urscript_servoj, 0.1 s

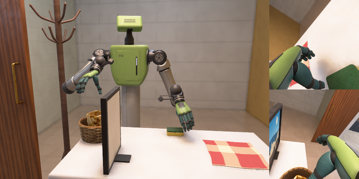R joints 51 27 -46 119 12 -102 77, 577 -113 1076, 34 16 -93, 88 -42 25, 96, tips 15 -21 118, 21 115 119, 4 115 120, -12 116 116, -28 112 97. L joints -1 22 6 119 5 -79 6, 479 384 872, 5 24 -97, -99 -13 -8, 80, tips 15 1 124, 21 -95 126, 4 -95 125, -12 -95 121, -28 -96 107. Camera 1624 281 1305, -97 -15 -19, -15 99 -1
servoj([0.8834, 0.4716, -0.8061, 2.0736, 0.2102, -1.7774, 1.3439]) # right
rq_move(0) # right
set_thumb([0.015, -0.021, 0.118]) # right
set_index([0.021, 0.115, 0.119]) # right
set_middle([0.004, 0.115, 0.120]) # right
set_ring([-0.012, 0.116, 0.116]) # right
set_little([-0.028, 0.112, 0.097]) # right
servoj([-0.0143, 0.3880, 0.1131, 2.0734, 0.0907, -1.3811, 0.1071]) # left
rq_move(41) # left
set_thumb([0.015, 0.001, 0.124]) # left
set_index([0.021, -0.095, 0.126]) # left
set_middle([0.004, -0.095, 0.125]) # left
set_ring([-0.012, -0.095, 0.121]) # left
set_little([-0.028, -0.096, 0.107]) # left

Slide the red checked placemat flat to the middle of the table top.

set_ring([-0.013, 0.115, 0.117]) # right
set_little([-0.028, 0.113, 0.096]) # right
servoj([0.0637, 0.3918, 0.1684, 1.9434, 0.1131, -1.2964, 0.1287]) # left
set_thumb([0.015, 0.001, 0.125]) # left
set_ring([-0.012, -0.095, 0.122]) # left
